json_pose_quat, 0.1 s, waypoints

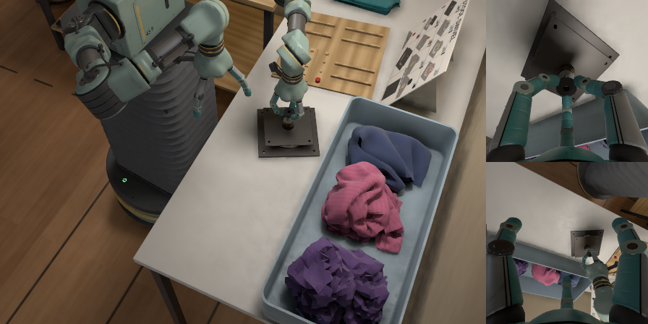R 443 -183 1117, 0 0 -100, 0 100 0, 142, tips 0 -82 147, 71 41 147, -71 41 147. L 555 24 890, 0 0 -100, -10 100 0, 27, tips 0 20 146, 18 -11 146, -19 -11 146. Base. Camera 987 -871 2110, -31 46 -83, 84 54 -2
{"right": {"position": [0.443, -0.183, 1.117], "rotation": [0.001, 0.000, -1.000, -0.001], "gripper": 0.142, "thumb": [0.000, -0.082, 0.147], "index": [0.071, 0.041, 0.147], "middle": [-0.071, 0.041, 0.147]}, "left": {"position": [0.555, 0.024, 0.890], "rotation": [0.000, 0.049, -0.999, 0.000], "gripper": 0.027, "thumb": [0.000, 0.020, 0.146], "index": [0.018, -0.011, 0.146], "middle": [-0.019, -0.011, 0.146]}, "base": [0.000, 0.000, 0.000]}

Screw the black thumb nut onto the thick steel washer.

{"right": {"position": [0.444, -0.182, 1.117], "rotation": [0.001, 0.000, -1.000, 0.000]}, "left": {"position": [0.555, 0.025, 0.880], "rotation": [0.000, 0.045, -0.999, 0.000], "gripper": 0.012, "thumb": [0.000, 0.008, 0.140], "index": [0.003, -0.003, 0.138], "middle": [-0.004, -0.002, 0.138]}}
